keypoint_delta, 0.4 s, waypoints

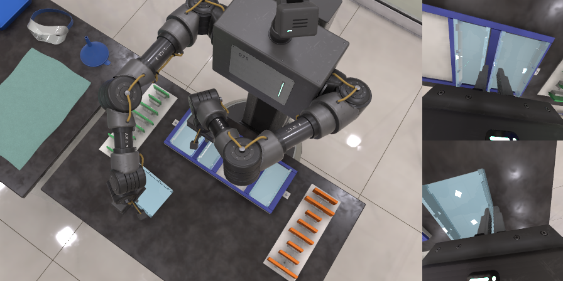R -254 1404 258, 0 100 0, -63 0 -78, 6. L -13 1393 492, -1 100 -1, -82 0 58, 20. Base. Camera 1454, 1 95 32, 100 -1 0

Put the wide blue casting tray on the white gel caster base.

R550464525500500496501500511 L552485429492499498478499483 B500500500
